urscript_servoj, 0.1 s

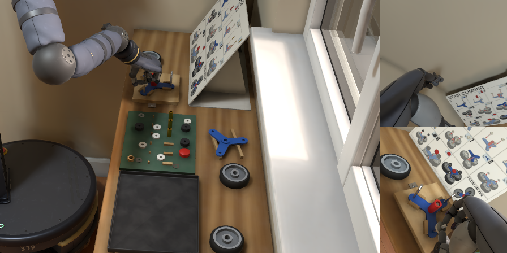R joints 16 56 -60 118 9 -50 58, 404 -198 811, 1 3 -100, 97 26 2, 7, tips 17 31 106, 18 61 108, 6 43 69, -10 41 61, -21 40 55. L joints 87 -7 -36 71 26 -115 41, 610 -23 1314, 0 0 -100, -100 0 0, 96, tips 15 12 123, 21 -106 124, 4 -106 125, -13 -107 122, -28 -104 102. Torso joints 783. Camera 111 -1605 1815, 24 74 -63, 97 -24 8
servoj([0.2740, 0.9740, -1.0543, 2.0521, 0.1516, -0.8656, 1.0102]) # right
rq_move(237) # right
set_thumb([0.017, 0.031, 0.106]) # right
set_index([0.018, 0.061, 0.108]) # right
set_middle([0.006, 0.043, 0.069]) # right
set_ring([-0.010, 0.041, 0.061]) # right
set_little([-0.021, 0.040, 0.055]) # right
servoj([1.5196, -0.1170, -0.6334, 1.2457, 0.4494, -2.0101, 0.7161]) # left
rq_move(0) # left
set_thumb([0.015, 0.012, 0.123]) # left
set_index([0.021, -0.106, 0.124]) # left
set_middle([0.004, -0.106, 0.125]) # left
set_ring([-0.013, -0.107, 0.122]) # left
set_little([-0.028, -0.104, 0.102]) # left
set_torso([0.783])

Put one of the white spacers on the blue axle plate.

servoj([0.2574, 0.9457, -1.0664, 1.9912, 0.1123, -0.8236, 1.0219]) # right
rq_move(244) # right
set_index([0.018, 0.059, 0.107]) # right
set_little([-0.021, 0.040, 0.056]) # right
servoj([1.5203, -0.1172, -0.6331, 1.2449, 0.4496, -2.0102, 0.7158]) # left
